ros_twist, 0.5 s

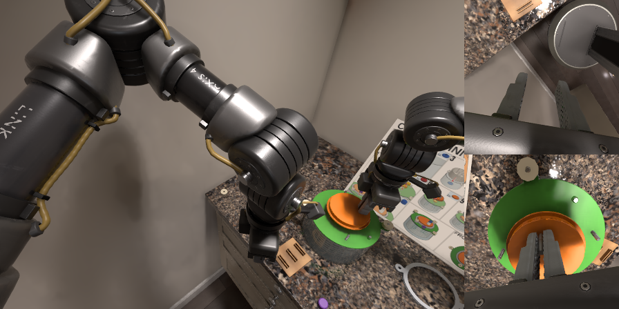R 503 -296 164, 0 1 -100, -98 18 0, 7. L 340 -21 212, 0 0 -100, -100 3 0, 36. Base. Camera 132 9 674, 72 9 -69, 13 -99 0

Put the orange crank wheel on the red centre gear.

right_twist: {linear: {x: -0.002, y: 0.002, z: -0.021}, angular: {x: 0.00, y: 0.00, z: 0.00}}
right_gripper: {position: 0.000}
left_twist: {linear: {x: 0.000, y: 0.000, z: 0.000}, angular: {x: 0.00, y: 0.00, z: 0.00}}
left_gripper: {position: 0.036}
cmd_vel: {linear: {x: 0.000, y: 0.000}, angular: {z: 0.000}}
